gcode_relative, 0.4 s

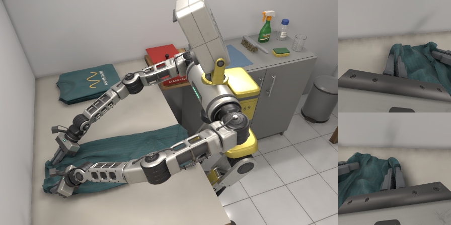R 732 -42 800, 70 36 -62, 44 -90 -2, 8. L 727 98 800, 71 -27 -65, -33 -94 2, 7. Base. Camera 423 779 1748, -18 -71 -68, -97 25 -1

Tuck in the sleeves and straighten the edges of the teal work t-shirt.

T1 G91 G1 X-2.1 Y-0.7 Z26.5 A4.9 B-7.1 C1.2 S7.7
T2 G91 G1 X-2.6 Y0.6 Z25.1 A-3.9 B-7.8 C-1.5 S7.2
